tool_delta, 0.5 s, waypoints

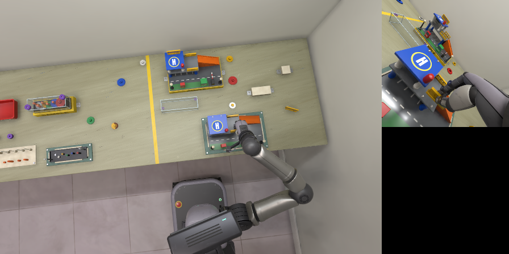R 211 1181 181, 0 100 0, -11 0 99, 1, tips 13 32 104, 19 45 106, 6 45 105, -8 36 46. Base. Camera 1319, 0 99 16, 100 0 0

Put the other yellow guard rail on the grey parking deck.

R501500524500500500499t502517493i498490496m498492496r500500500 B500500500
